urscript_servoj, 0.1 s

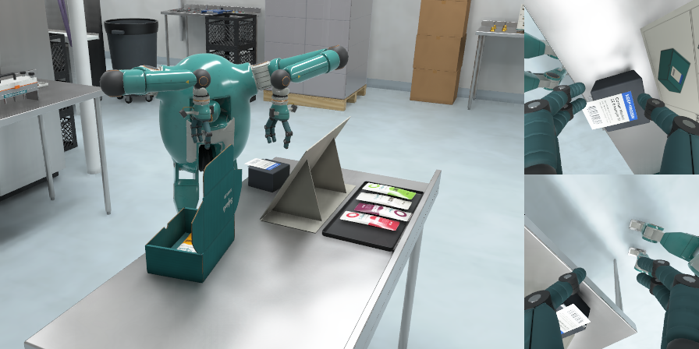R joints 110 52 -71 127 101 -89 -97, 338 -59 151, 0 0 -100, -96 -29 0, 67, tips 0 -43 145, 12 41 147, -12 41 147. L joints 117 83 -90 128 104 -79 -89, 386 222 149, 0 0 -100, 91 40 0, 67, tips 0 43 145, 12 -42 147, -12 -42 147. Torso joints 438. Base. Camera 2267 -280 797, -90 21 -37, 22 97 1
servoj([1.9159, 0.9015, -1.2392, 2.2134, 1.7647, -1.5548, -1.6960]) # right
rq_move(120) # right
set_thumb([0.000, -0.043, 0.145]) # right
set_index([0.012, 0.041, 0.147]) # right
set_middle([-0.012, 0.041, 0.147]) # right
servoj([2.0412, 1.4491, -1.5667, 2.2335, 1.8215, -1.3829, -1.5475]) # left
rq_move(119) # left
set_thumb([0.000, 0.043, 0.145]) # left
set_index([0.012, -0.042, 0.147]) # left
set_middle([-0.012, -0.042, 0.147]) # left
set_torso([0.438])
set_base([0.000, 0.000, 0.0000])

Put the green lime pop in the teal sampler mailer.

servoj([1.9171, 0.8989, -1.2399, 2.2118, 1.7650, -1.5558, -1.6948]) # right
set_thumb([0.000, -0.042, 0.146]) # right
set_middle([-0.012, 0.042, 0.147]) # right
servoj([2.0403, 1.4515, -1.5668, 2.2343, 1.8209, -1.3816, -1.5492]) # left
set_thumb([0.000, 0.043, 0.146]) # left
set_index([0.012, -0.041, 0.147]) # left
set_middle([-0.012, -0.041, 0.147]) # left
set_base([-0.030, 0.036, -0.0487])
